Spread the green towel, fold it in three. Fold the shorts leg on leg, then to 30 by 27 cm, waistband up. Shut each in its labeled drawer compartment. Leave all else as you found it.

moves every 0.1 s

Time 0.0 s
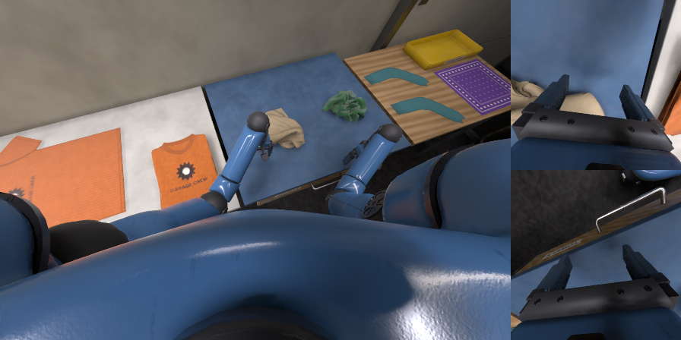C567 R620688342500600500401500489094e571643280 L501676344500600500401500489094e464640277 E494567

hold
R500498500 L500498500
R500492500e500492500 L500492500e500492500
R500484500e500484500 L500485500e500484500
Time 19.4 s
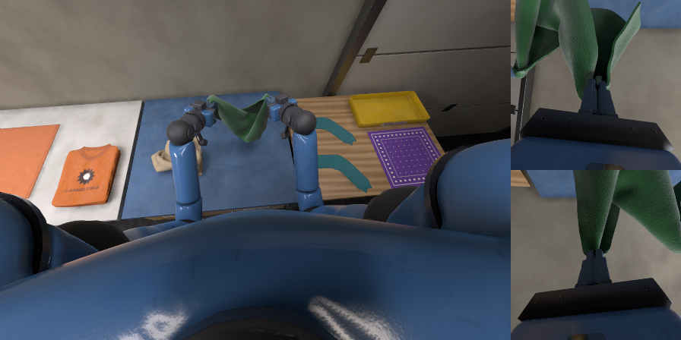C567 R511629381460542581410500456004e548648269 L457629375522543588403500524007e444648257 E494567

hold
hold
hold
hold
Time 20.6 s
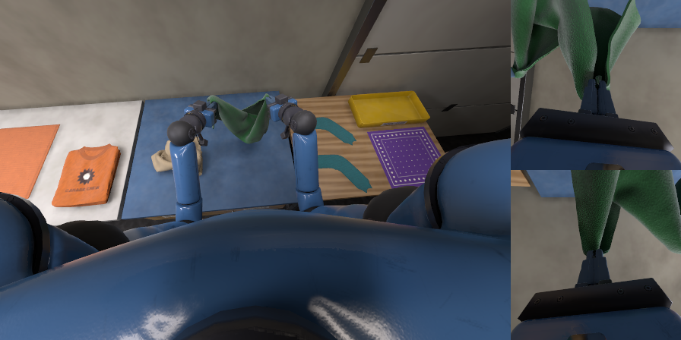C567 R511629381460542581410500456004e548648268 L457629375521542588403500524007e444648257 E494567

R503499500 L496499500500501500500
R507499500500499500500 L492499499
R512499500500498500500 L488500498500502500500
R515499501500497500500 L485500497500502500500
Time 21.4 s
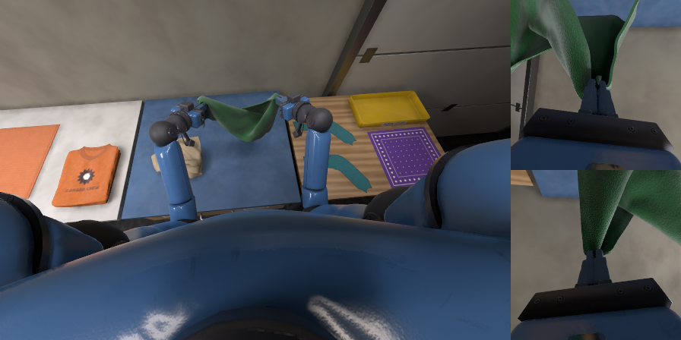C567 R522628382455543578413500450004e551648270 L446628374527542587405500530007e442648258 E494567

R513500501500498499500 L487499498500502499500
R509500500 L491500499
R505499500500499500500 L495500499500501500500
hold
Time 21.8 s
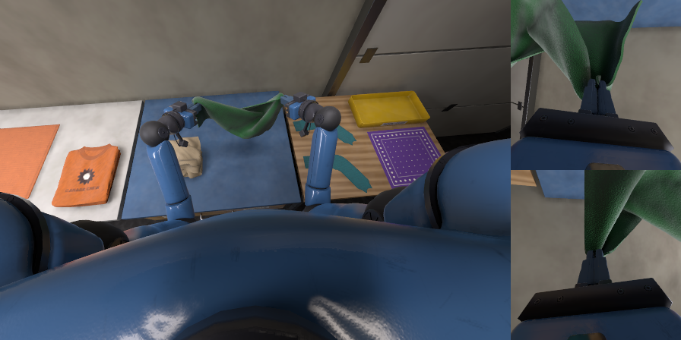C567 R526628382454543578414500449003e552648271 L442628373529542586405500532007e440648258 E494567

hold
L501499500
hold
hold
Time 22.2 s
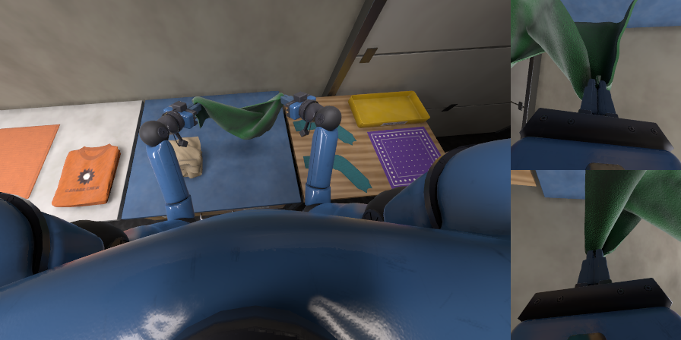C567 R526628382454543577414500449003e552648271 L442628373529542586405500532007e440648258 E494567

hold
hold
hold
hold
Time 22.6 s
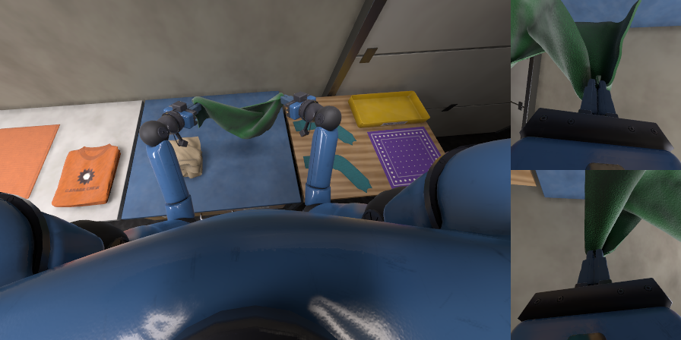C567 R526628382454543577414500449003e552648271 L442628373529542586405500532007e440648258 E494567

hold
hold
hold
hold
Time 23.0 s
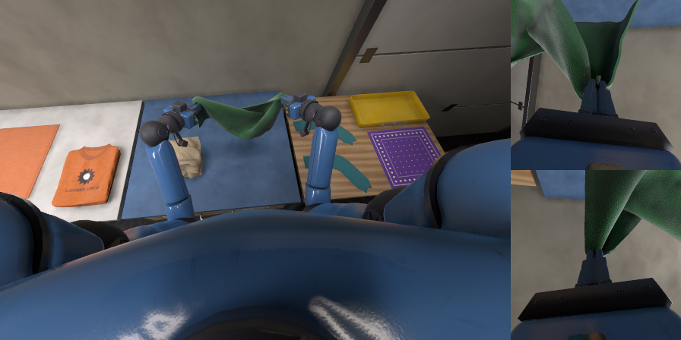C567 R526628382454543577414500449003e552648271 L442628373529542586405500532007e440648258 E494567

hold
R503500500500499500500 L496500499
R507500500 L492500499500501500500
R512499501501498500500 L489499499500502500500
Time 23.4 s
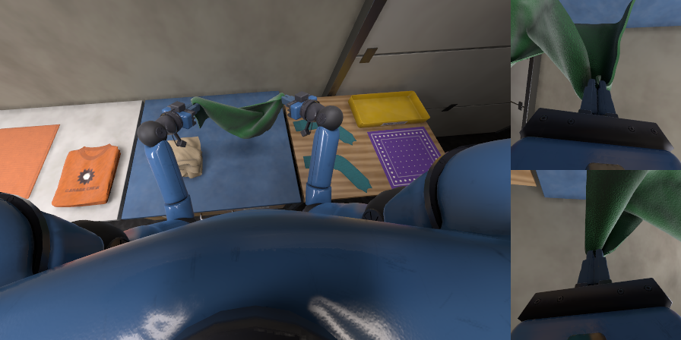C567 R527628382453543577415500448003e552648271 L441628373529542586405500532007e440648258 E494567

R515499501501497500500 L486499498500503500500
R516500501500497500500 L484500498500503500500
R516500501500497500500 L484500498500503500500
R516500501500497500500 L484499498500503500500
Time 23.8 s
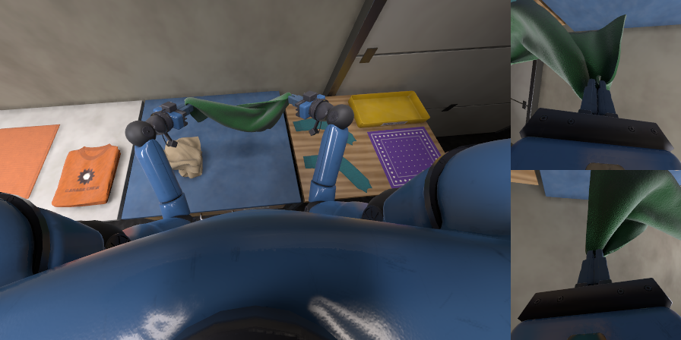C567 R534628383449542575417500444003e554648273 L434628372534542584407500537007e438647260 E494567

R516499501500497500500 L485499498500503500500
R513499501 L488500498
R509500501500498500500 L491500499500501500500
R504500500 L495499499
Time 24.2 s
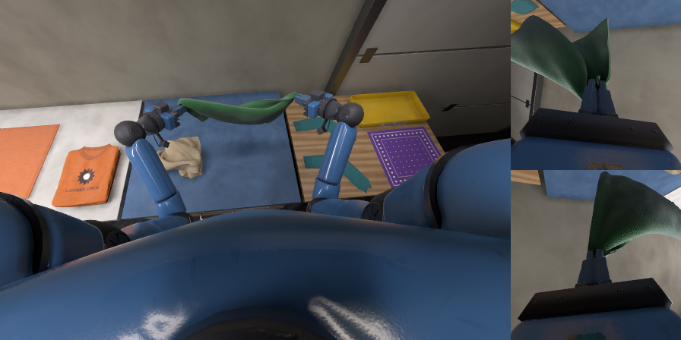C567 R540628383447542573419500441003e556647275 L428628372536542583408500540007e435647262 E494567

hold
hold
hold
hold
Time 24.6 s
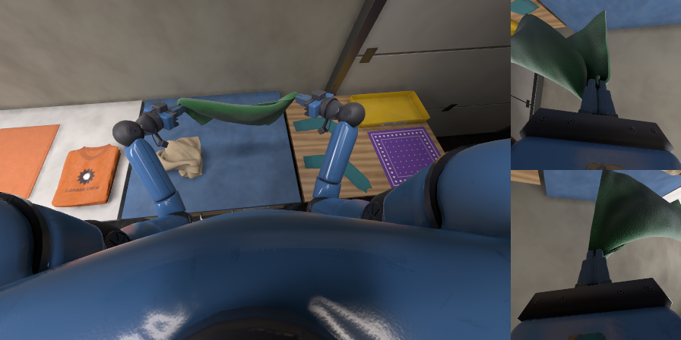C567 R540628384446542573419500441003e556647276 L428628371536542583408500540007e435647262 E494567

hold
hold
hold
hold
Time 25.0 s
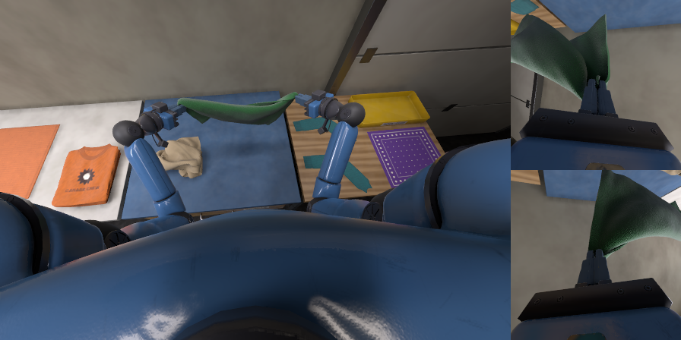C567 R540628384446542573419500441003e556647275 L428628371536542583408500540007e435647262 E494567

hold
hold
hold
hold
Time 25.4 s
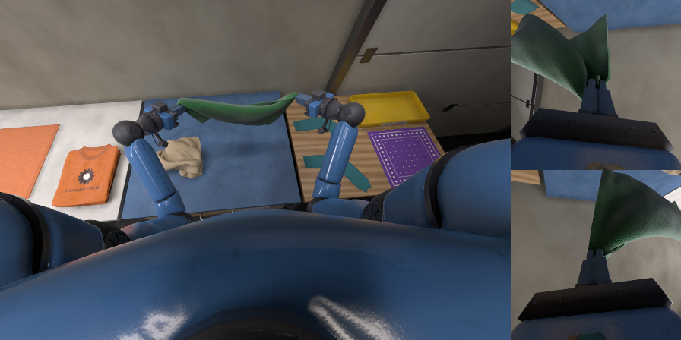C567 R540628384446542573419500441003e556647275 L428628371536542583408500540007e435647262 E494567

hold
hold
hold
hold
